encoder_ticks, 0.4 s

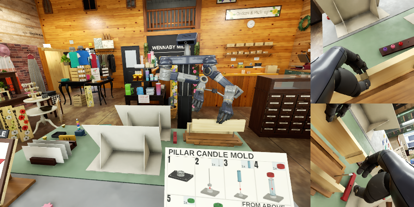R joints -7 90 -102 84 52 -98 85, 478 45 1064, 4 -36 -93, 100 2 4, 24, tips 15 27 124, 24 66 125, 7 66 125, -10 41 66, -21 40 59. L joints 51 55 -73 86 55 -60 30, 588 182 1023, -1 -36 -93, -100 4 0, 12, tips 15 -32 124, 24 -60 125, 6 -58 125, -10 -43 56, -22 -42 50. Torso joints 697. Base. Camera 1533 -114 1446, -94 -13 -30, -13 99 -3
1966,3069,893,3009,2634,932,3016,24,15,27,124,24,66,125,7,66,125,-10,41,66,-21,40,59,2633,2677,1217,3026,2670,1371,2390,12,15,-32,124,24,-60,125,6,-58,125,-10,-43,56,-22,-42,50,697,0,0,2048

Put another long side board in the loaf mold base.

2186,3130,913,3214,2648,942,2982,24,15,27,124,24,66,125,7,66,125,-10,41,66,-21,40,59,2610,2610,1176,2980,2615,1449,2383,0,15,-43,121,23,-57,124,6,-52,122,-10,-43,56,-21,-42,51,697,0,0,2048
